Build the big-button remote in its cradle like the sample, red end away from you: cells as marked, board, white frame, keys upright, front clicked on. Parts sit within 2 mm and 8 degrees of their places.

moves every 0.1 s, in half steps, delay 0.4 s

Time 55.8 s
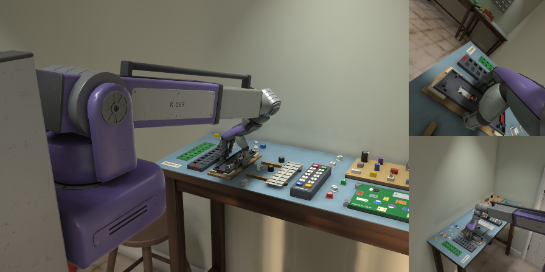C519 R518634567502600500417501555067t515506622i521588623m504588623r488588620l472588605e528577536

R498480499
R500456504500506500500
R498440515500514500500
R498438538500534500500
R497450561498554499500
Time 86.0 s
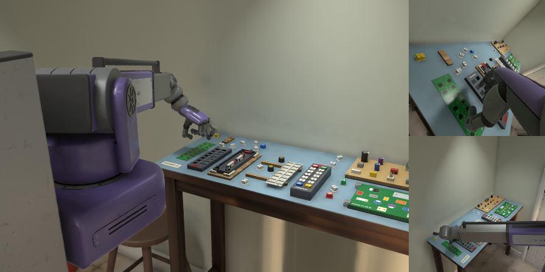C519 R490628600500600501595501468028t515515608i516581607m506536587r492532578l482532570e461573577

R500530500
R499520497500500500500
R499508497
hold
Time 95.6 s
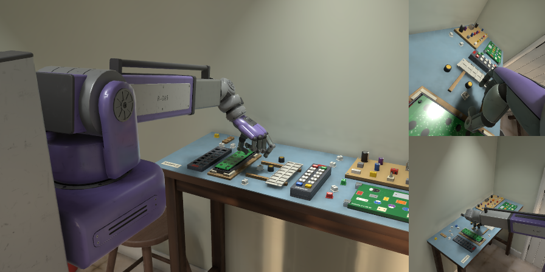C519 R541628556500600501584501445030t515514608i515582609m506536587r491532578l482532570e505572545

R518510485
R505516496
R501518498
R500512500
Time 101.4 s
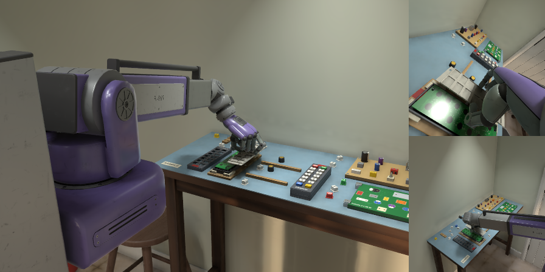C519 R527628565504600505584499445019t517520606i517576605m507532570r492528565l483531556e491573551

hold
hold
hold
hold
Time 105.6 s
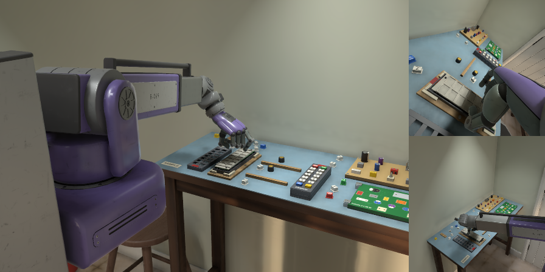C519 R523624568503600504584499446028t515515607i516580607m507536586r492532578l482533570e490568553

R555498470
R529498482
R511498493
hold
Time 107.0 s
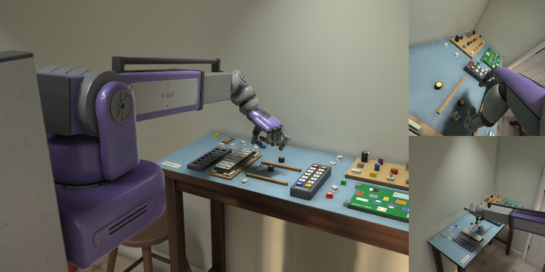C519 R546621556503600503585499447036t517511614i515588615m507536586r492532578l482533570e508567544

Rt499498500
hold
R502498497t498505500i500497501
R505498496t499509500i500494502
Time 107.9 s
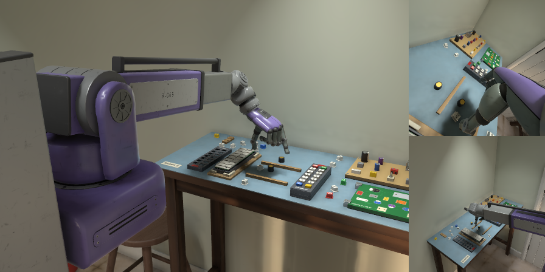C519 R547621556503600503585499448055t515497622i516599620m507536586r492532578l482533570e508567544

R547502472t500506500i500489501
R547502472500498500500t500505500i500489500
R549502473t500504500i500489500
R548502475t500505500i500493500
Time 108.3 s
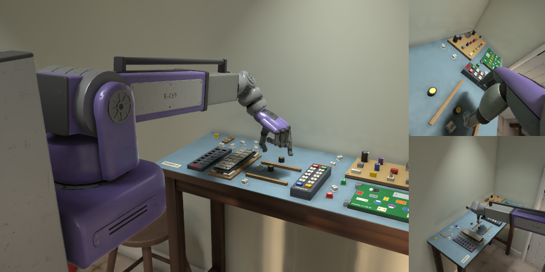C519 R554621552502600502586500448036t515510622i515587623m507536586r492532578l482533570e515567540

R547502472t500506500i500493500
R547500472498498499500t500507499i500493499
R547500472t500508499i500493499
R546502474499498502500t500509500
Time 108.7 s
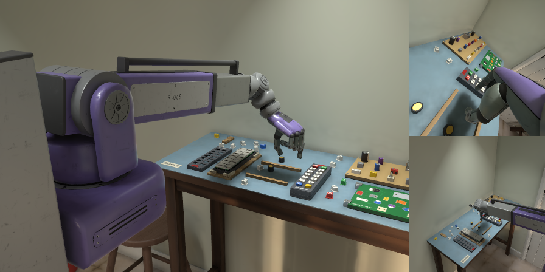C519 R562622548501600502586500449024t515516622i515574623m507536586r492532578l482533570e521567537

R547502472t500500499i500501500
R549502473t500503499i500496500m500499498r500499497l501499499
R547500472t500501500i500502500m500500501r500499500l501500500
R547502472498498499500t500503501i500500501
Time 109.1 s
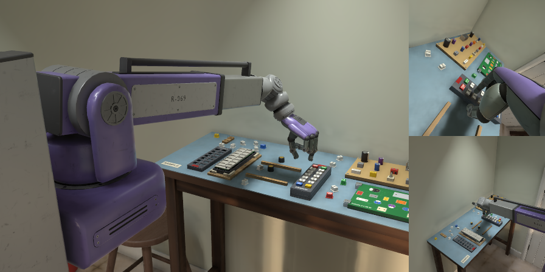C519 R572622542501600501587500450010t515525622i515564622m507536586r492532578l482533570e531568532

R547502472t500503501i500501500
R546502474t500502500i500497500r500500499
R546500474t500506498i501492499m500500498r500500497l500500499
R542502476500498500500t500502500i500499500m499500500r500500499l500500501
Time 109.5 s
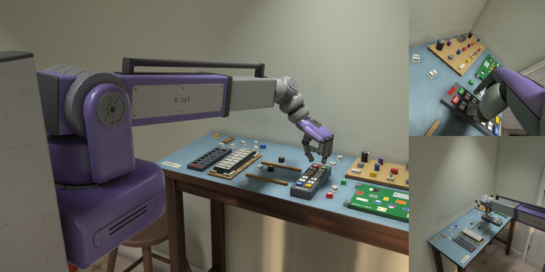C519 R582623537500600501587501450006t515528621i516564622m507536586r492531578l482532570e540569528

R536504479i500503500l500500501
R523516485m500500501
R512532491t500499500
R504538498
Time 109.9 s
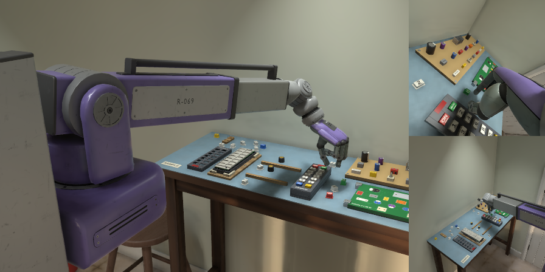C519 R591624532500600500587500451000t515532621i516559622m507536586r492531577l482532569e548569524

R501532498
R498518499
hold
R498500499
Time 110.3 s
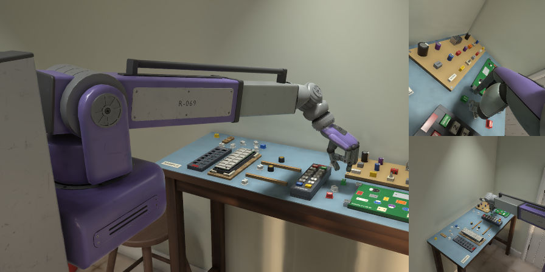C519 R595628529500600500588500452003t515532622i516564622m506536587r492531578l482532570e551574523

hold
hold
hold
R500502500
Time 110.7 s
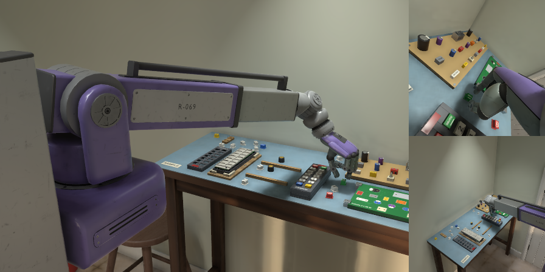C519 R595632529500600500588500452003t515532622i516564622m506536587r492531578l482532570e551576523

R502506501500498500500
R503514502500494500500
R504518500500492500500
R504516500500492500500
R503510499500494500500t500501500i500498499
R500506500t500505500i501495499
Ri500499500
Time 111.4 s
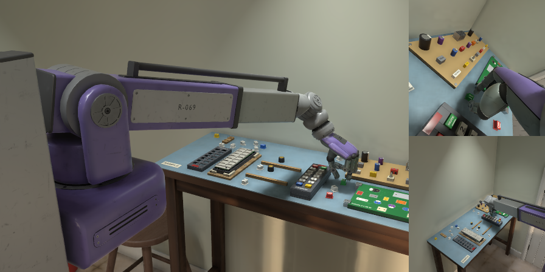C519 R596634530500600500589500454003t515532622i516564622m506536587r492531578l482532570e551579523

Rt500504500i499503501
Rt500504500i499503500
Rt500504500i500498500
Rt500504500i500499500
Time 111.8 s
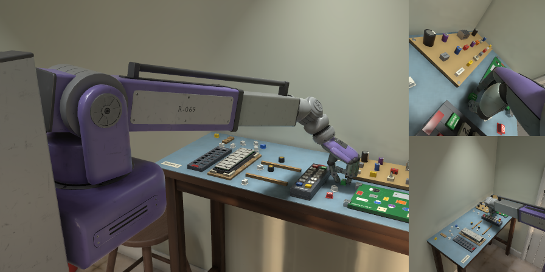C519 R596636530500600500590500457000t515534622i516561622m506536587r492531578l482532570e551580522

Rt500504500i500501500
Rt500504498m500500499
R501500498t501507497i501495499m500499497r500499497l501500498
R501496498t501510495i502490498m500498496r500499496l502499496
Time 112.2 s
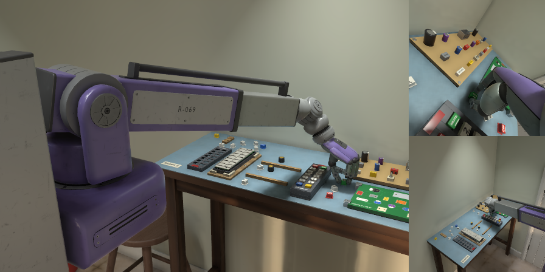C519 R596636530500600500590500457000t515537622i516563622m506536587r492531578l482532570e551580522

R499488497m500498496r500499496
R494472503500496500500i501491498m500498496r500499496l502499496
R485454510502492501500m500498496r500499496l501499496
R466444526503478502500m500498496r500499496l501499496
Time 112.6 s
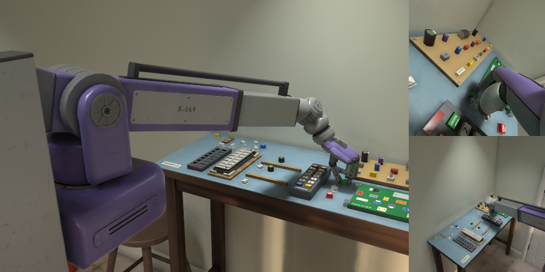C519 R596636530500600500590500457000t516540621i516564622m506536586r492531577l482532569e551580522

R441448544505462503500t500509497i501491498m500499496r500499496l501499496
R418462563507446504500m501499496r500499496l501500497
R402480575509436505500m501499496r500499496l500500497
R397492581508432507500t501509497m500499496r500499496
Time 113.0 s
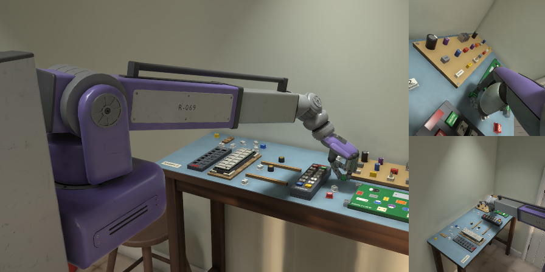C519 R594630532500600501592501460000t516540621i516563622m506534582r492529572l483531564e548574522

R393498583508432510500m500499496r500500496l500501498
R394498584508430510500m500499496
R394498584507430511500m500499496r500500497l500501499
R393498586505430512500m500499496r499500497
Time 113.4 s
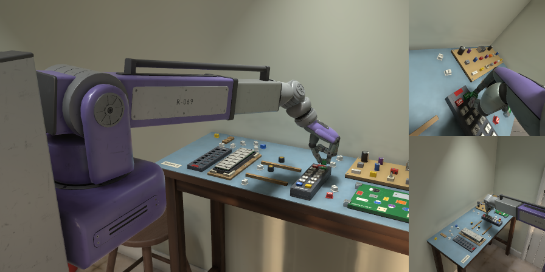C519 R578624545496600504600504496000t515540621i516563622m507533578r492528568l484530559e533568522

R393500586505430512500
R399500584503434511500m500500497r500501498
R407498578503438511500
R424498562501450510500
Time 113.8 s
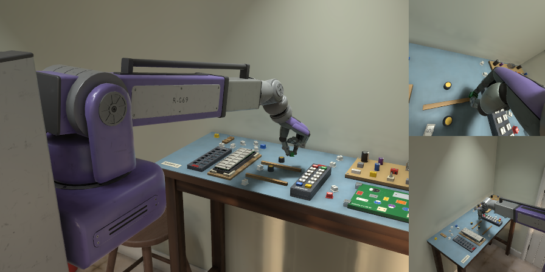C519 R557624561488599503590510542000t515540621i516563622m507533574r492528565l483531557e523567526

R448498541502464508500
R472502523501480505500
R488504509
R497506501
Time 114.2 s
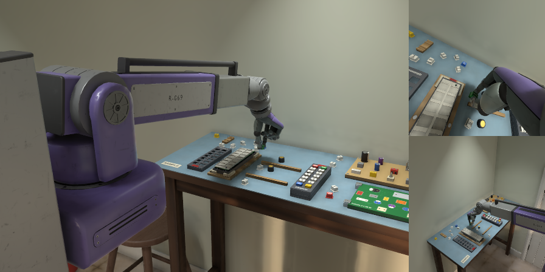C519 R538624577481598497564514576000t515540621i516563622m507532571r492529564l483531557e518567535

hold
hold
hold
hold
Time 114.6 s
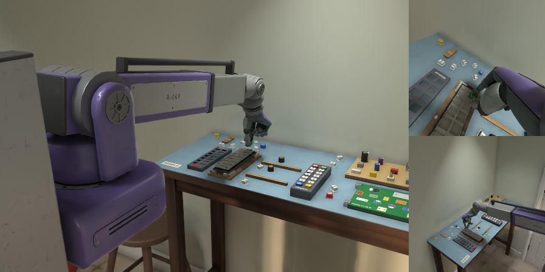C519 R532625581479598495553516583000t515540621i516563622m507532571r492529564l483531557e517568538

hold
R499500497501500498500
R499504497504500498500
R499510495508498495500
R499514495510498494500
R499512495
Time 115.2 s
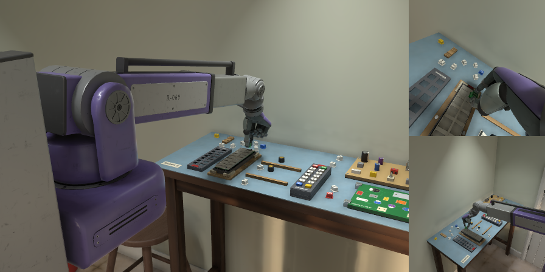C519 R532625581479598495553515583000t515540621i516563622m507532571r492529564l483531557e517568538

R500506496506500497500
R504502498
R505500499t501506498i501492498
Rt500502499i500497499
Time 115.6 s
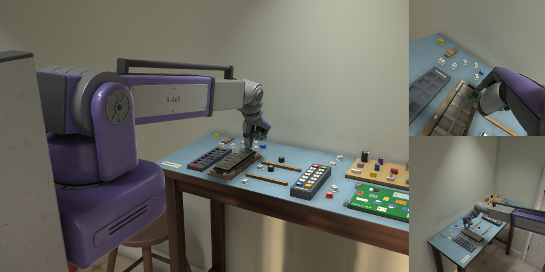C519 R532628581482598500553510584000t515540621i516563622m507532571r492529564l483531557e516571535

Rt500499500i500501500r500500501
Rr500500501
Ri500501500r500500499
Rt500499500i500501500r500500499
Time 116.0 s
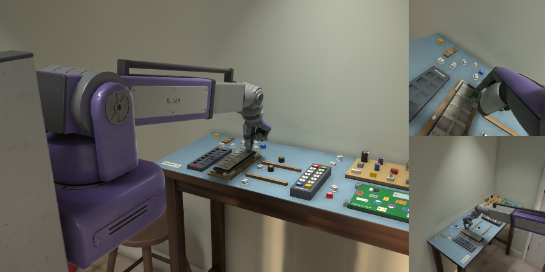C519 R533628581483599502553508584000t515540621i516563622m507532571r492529564l483531557e516572534

Rt500497500i500503500
hold
Rt500496500i500503500m500500503r500500503l500500502
Rt500493500m500502506r499500503l500500508
